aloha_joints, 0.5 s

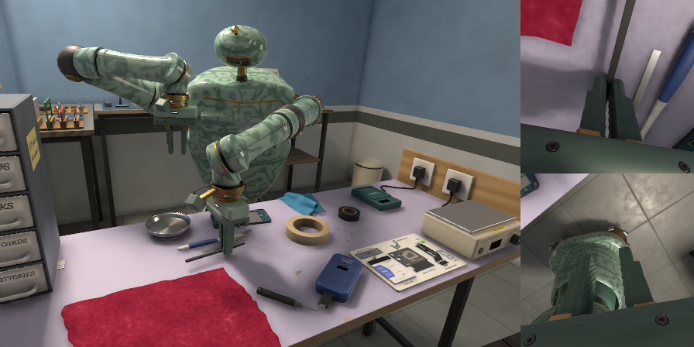R joints 146 49 -103 131 -96 105 -135, 409 -182 170, 1 -1 -100, 1 -100 1, 24. L joints 115 -18 -123 25 -85 96 -52, 671 -38 24, 1 0 -100, -88 -48 -1, 5. Torso joints 139. Base. Camera 1277 -29 419, -94 9 -34, 8 100 5
[1.999, -0.311, -2.154, 0.438, -1.483, 1.667, -0.906, 0.05, 2.545, 0.854, -1.794, 2.290, -1.674, 1.832, -2.357, 0.22, 0.139, 0.000, 0.000, 0.000]

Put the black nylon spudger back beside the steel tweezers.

[1.988, -0.309, -2.154, 0.443, -1.484, 1.653, -0.897, 0.05, 2.545, 0.853, -1.793, 2.290, -1.673, 1.832, -2.356, 0.22, 0.139, 0.000, 0.000, 0.000]
